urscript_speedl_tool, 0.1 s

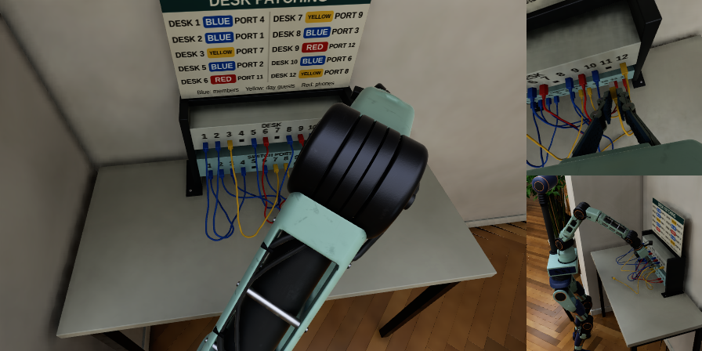R 195 598 605, -8 86 51, 99 0 15, 13. Base. Camera 820, 1 77 64, 100 -2 0

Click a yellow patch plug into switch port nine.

speedl(in_tool([-0.094, -0.050, 0.211, 0.00, 0.00, 0.00]), a=5)
rq_move(255)
set_base([0.000, 0.000, 0.00])
